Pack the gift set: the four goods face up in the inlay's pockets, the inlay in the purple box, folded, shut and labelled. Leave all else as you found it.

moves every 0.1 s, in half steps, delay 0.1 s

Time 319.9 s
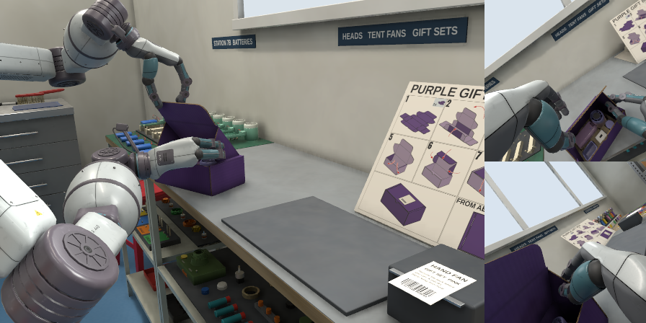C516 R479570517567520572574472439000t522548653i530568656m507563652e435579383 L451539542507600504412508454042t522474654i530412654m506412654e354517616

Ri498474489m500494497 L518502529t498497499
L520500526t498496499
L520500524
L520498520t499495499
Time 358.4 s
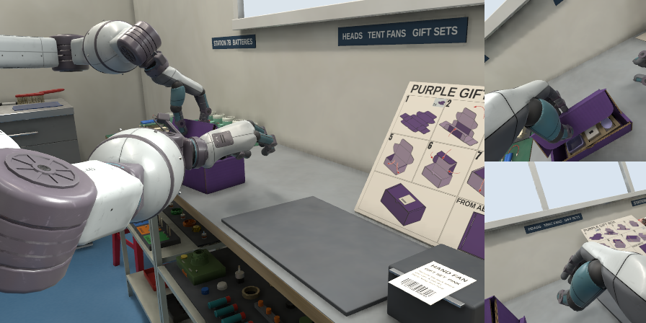C516 R503567505539547579589458482024t521536653i529580655m506580654e443545353 L460561545501600502422502437036t523458654i530402655m506401655e361507614

L483534485520500474500e500518498
L483536485522500474500e504526496
L485536487522500476500e509526491
L487536487520500478500e511526491
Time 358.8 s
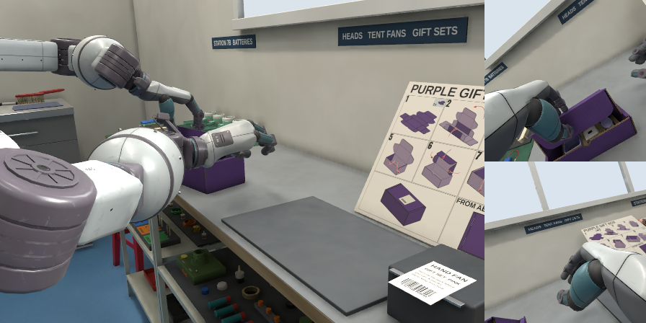C516 R503567505539547579589458482024t521536653i529580655m506580654e443545353 L457566543519597516425526439036t523458654i530402655m506401655e362511614

L491526493513498485500
L496516496
hold
hold
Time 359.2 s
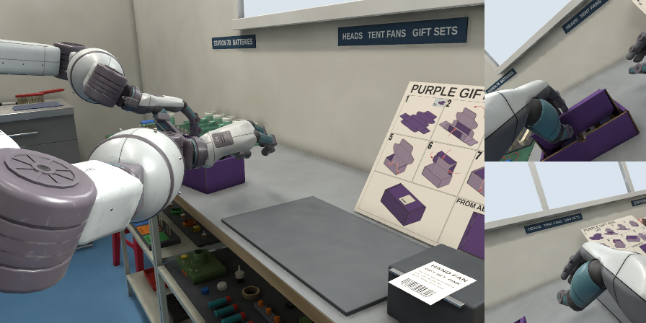C516 R503567505539547579589458482024t521536653i529580655m506580654e443545353 L456568542526594522427535441036t523458654i530402655m506401655e363513612

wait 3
R512498457494498497500t500496500i500504500m500504500 L491502491
R525494414486498495500t500494500i500506500m500506500e476438426 L484502481496500502500
R534490381481496494500t500495500e462418405 L484508475493500507500
R530488383481496494500e458416409 L488514473487502513500t501492498
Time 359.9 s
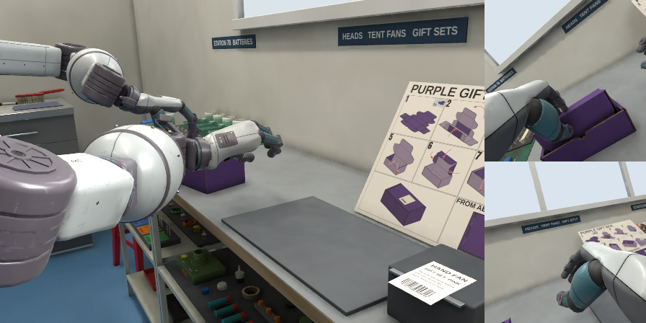C516 R506567494539551577588455485032t521532653i529584655m506584654e440540347 L455568540526594521427533440036t523457654i530401655m506399655e363514612

R531490385481496494500e455416417 L494518480482502522500t501490498
R531492389481496494500e454416426 L497520488476500528500t501491498i500501500
R533492387481496494500 L498524496474500530500i500501500
R533492387481496494500 L498524498474500528500
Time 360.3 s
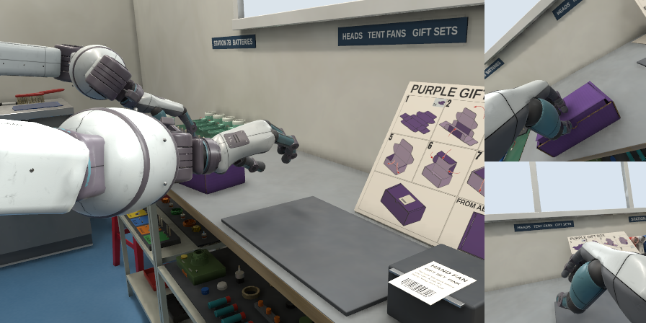C516 R512565471540559571586449494035t521530653i529586655m506586654e431523330 L453572536511599509423515438024t524446652i530404655m506401655e364515612

R531492387481496494500 L498518500484500519500e492502505
R531490387481496494500 L498504502
R533492387481498494500 L493484511500500500500
R533492387481498494500 L486460523504500496500
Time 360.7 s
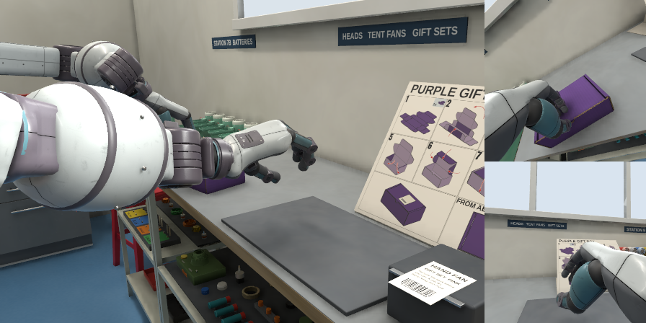C516 R519564444541566563583445504035t521530653i529586655m506586654e418506317 L451573536501600501422501437020t525444651i530404655m506404655e362515613

R531490389481496494500 L483438534505500492500e468466521
R529490387481496494500 L482438530507500493500e472464520
R531492387481496494500 L490458519506500496500e483476511
R533494387481498494500 Le494490504
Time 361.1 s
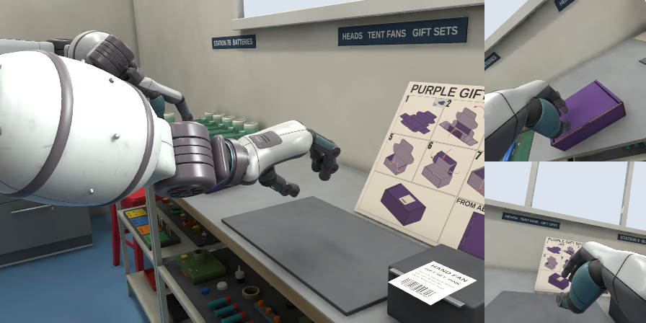C516 R523562425542571556581442513035t521530653i529586655m506586654e411496312 L449563542505600504422507437019t525444651i530404655m506404655e357510616

R533494389481498494500
R529494393482498496500
R520494424488498497500
R511496459494498499500
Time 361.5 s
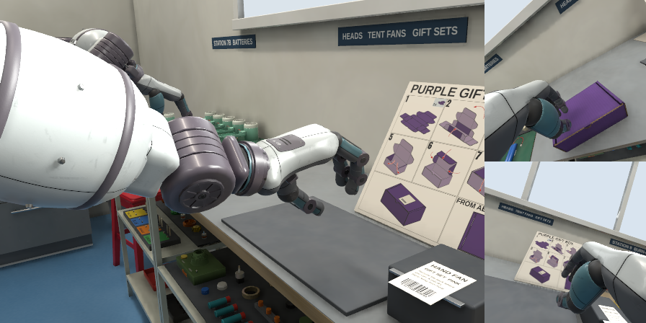C516 R530561401544577547578441522035t521530653i529586655m506586654e402489308 L449562542505600505422507437019t525444651i530404655m506404655e357509617

R504500482496498498500
R507500483
R505500486498500498500
R505500486498500498500 L498500500
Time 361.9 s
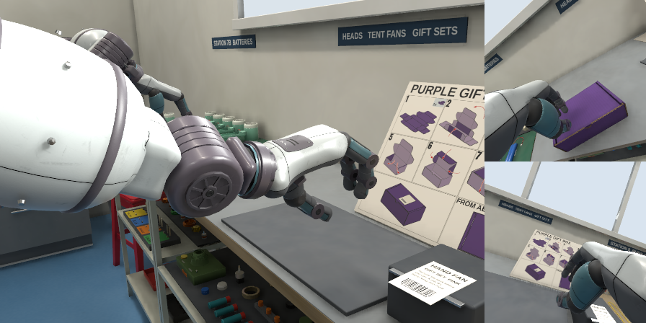C516 R531561398544577546577441524035t521530653i529586655m506586654e401489308 L449562542505600505422507437019t525444651i530404655m506404655e357509617

R503500484e494510497
R505498484498500498500e487512493
R505498484e487518493
R505500484496500500500e487520493
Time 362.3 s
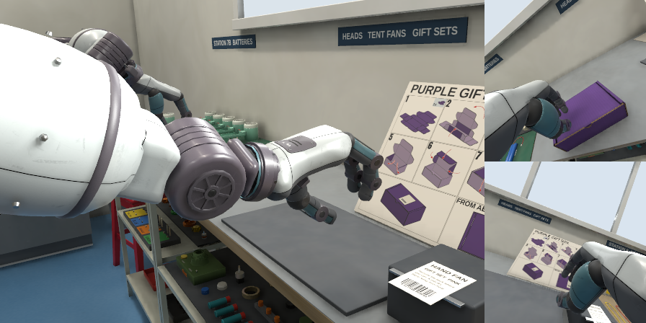C516 R532561394545577544577441525035t521530653i529586655m506586654e399491307 L449562542505600505422507437019t525444651i530404655m506404655e356509617

R504498482e487526493
R504498482e487530493
R505500484498500498500e487532493
R505500486e487534493
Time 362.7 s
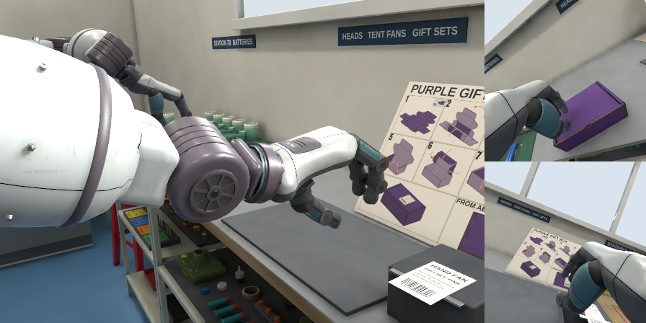C516 R533560391545578543577441526035t521530653i529586655m506586654e396495305 L449562542505600505422507437019t525444651i530404655m506404655e356509617

R503500484496500498500e483534493 Le500502500
R502500482
R503500486
R503502488498498500500e486542499
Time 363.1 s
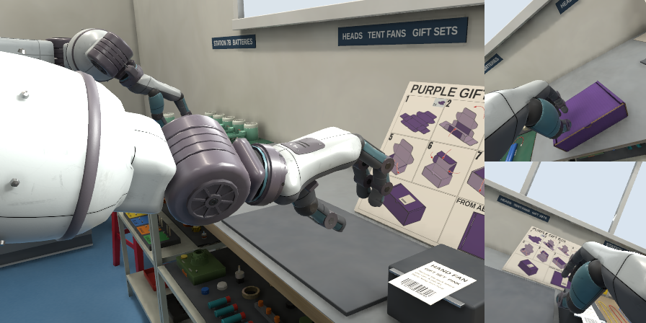C516 R533560388546579541576441527035t521530653i529586655m506586654e393502304 L449562542505600505422507437019t525444651i530404655m506404655e356509617

R505500488e486542497
R505500486498500498500e488540499
R505498486498500498500
R503500488
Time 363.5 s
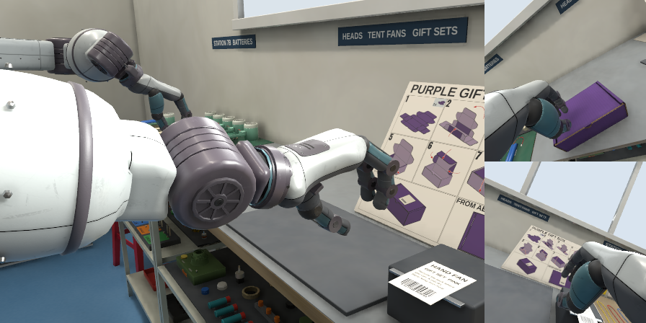C516 R534560385546579540575441529035t521530653i529586655m506586654e390511304 L449562542505600505422507437019t525444651i530404655m506404655e356509617

R503500488498500500500 L500502500
R503500486
R505500486498498500500
R505500486498498498500
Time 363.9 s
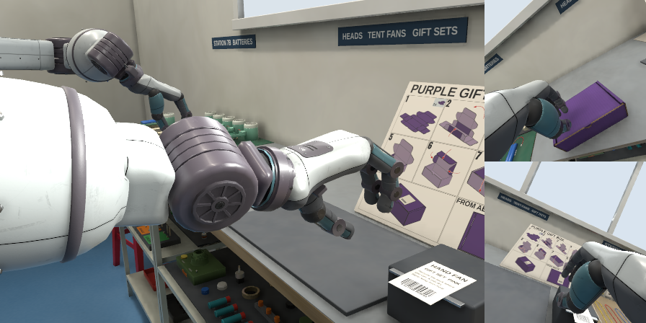C516 R535560382546579540575441530035t521530653i529586655m506586654e390513304 L449562542505600505422507437019t525444651i530404655m506404655e356509617

R505500486
R503500486496500498500
R505498486e498494498
R511498459492500499500e496500498
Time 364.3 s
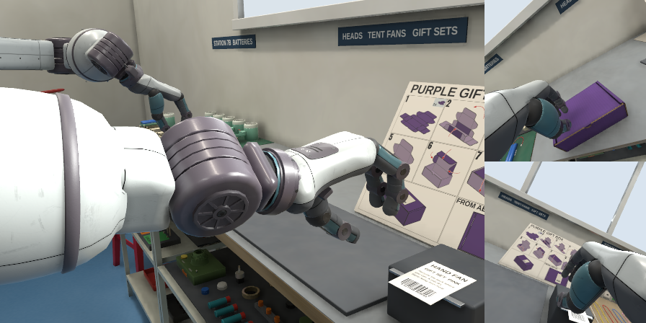C516 R536560379547580538574441532035t521530653i529586655m506586654e388517304 L449562542505600505422507437019t525444651i530404655m506404655e356509617

R522496422488498495500e490514499
R529494393483496493500e490512499
R531492387483496493500e500500500
R523494418486498495500e504492500
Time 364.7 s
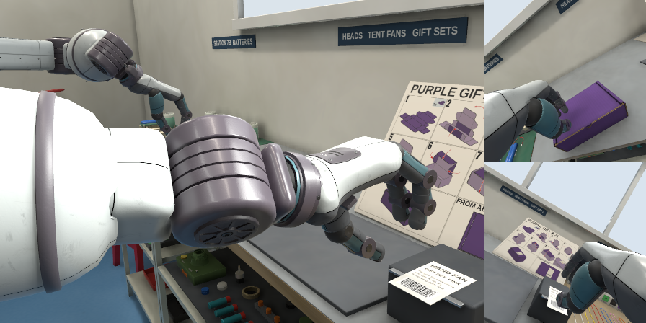C516 R540559360549581531572442539035t521530653i529586655m506586654e387518304 L449562542505600505422507437019t525444651i530404655m506404655e356509617

R511496461e502496500
Re502496500
hold
hold
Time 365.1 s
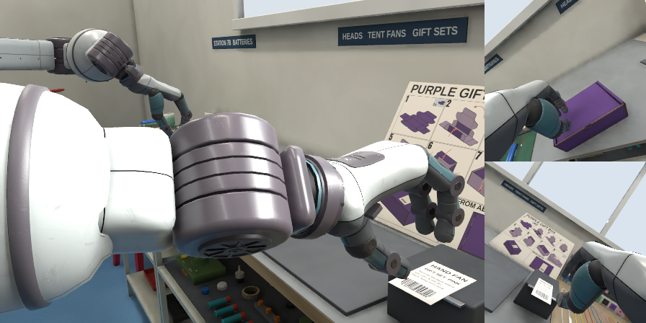C516 R542558355550582529571443541035t521530653i529586655m506586654e387518304 L449562542505600505422507437019t525444651i530404655m506404655e356509617

hold
hold
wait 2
Lt500502500i500498500m500501500
Lt498516504i498490502m500511496
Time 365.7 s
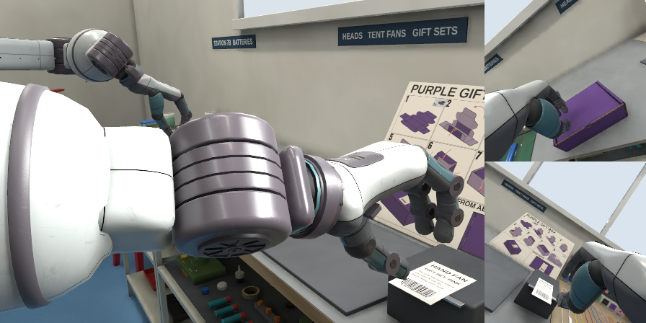C516 R542558355550582528571443541035t521530653i529586655m506586654e387517304 L449562542505600505422507437020t525444651i530404655m506404655e356509617

Lt497541506i495478501m501531475
Lt497559502i493475499m502539451
Lt499552497i494477496m502527451
Lt500534495i496486497m502512467
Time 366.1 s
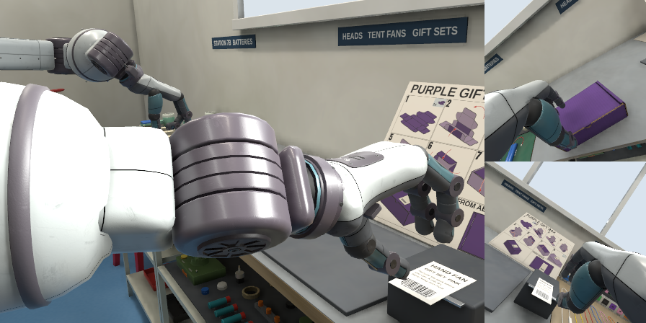C516 R542558355550582528571443541035t521530653i529586655m506586654e387517304 L449562542505600505422507437059t521490657i524381655m507441619e356509617

Lt500516496m501501485
Lm500501493
Lm500500495
hold
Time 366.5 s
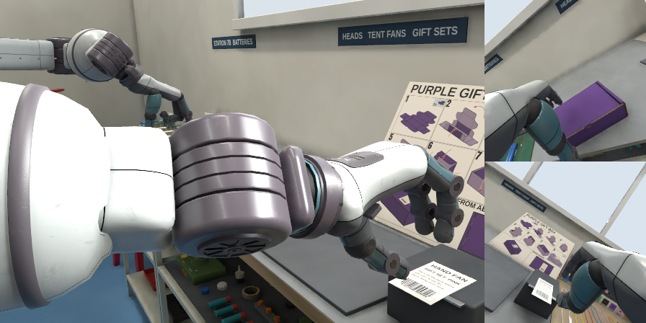C516 R542558355550582528571443541035t521530653i529586655m506586654e387517304 L449562542505600505422507437085t521513652i522370653m508445594e356509617

hold
hold
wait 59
Re502482498
Re506472498
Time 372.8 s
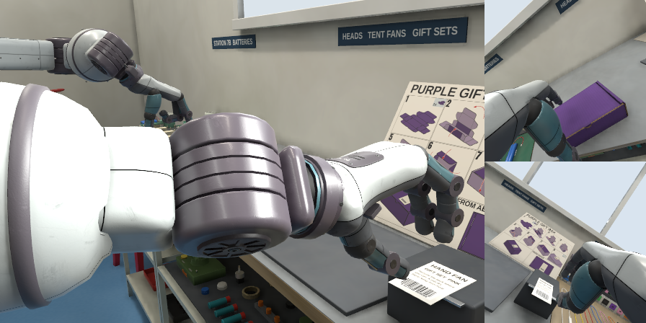C516 R542558355550582529571443541035t521530653i529586655m506586654e388516304 L449562542505600505422507437085t521514652i522370653m508446593e356509617

Re504474498
Re502478498
Re508474499
R502500500
